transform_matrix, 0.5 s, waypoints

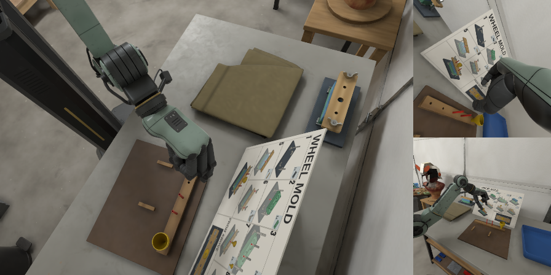R 127 -598 166, -31 -37 -88, 50 -85 18, 31, tips 19 21 148, 19 90 149, 8 52 90, -13 48 79. Base. Camera 120 -783 714, 13 39 -91, 85 -52 -10
matrix: 0.813 0.495 -0.307 0.127 0.379 -0.849 -0.368 -0.598 -0.443 0.183 -0.878 0.166; gripper: 0.031; thumb: 0.019 0.021 0.148; index: 0.019 0.090 0.149; middle: 0.008 0.052 0.090; ring: -0.013 0.048 0.079
base: 0.000 0.000 0.000

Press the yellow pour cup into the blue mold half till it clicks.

matrix: 0.552 0.744 -0.376 0.017 0.561 -0.665 -0.493 -0.650 -0.617 0.062 -0.785 0.139; gripper: 0.030; middle: 0.007 0.052 0.089; ring: -0.013 0.048 0.080
